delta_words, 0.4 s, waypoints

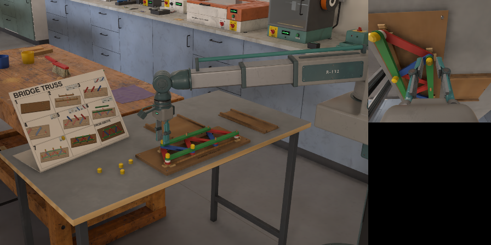R -75 724 1590, 0 100 0, -66 0 75, 30. Base. Camera 790, 0 38 92, 100 -1 0

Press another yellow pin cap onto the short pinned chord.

R left 11 up 24 near 8 tipaway 0 open 6 B500500500
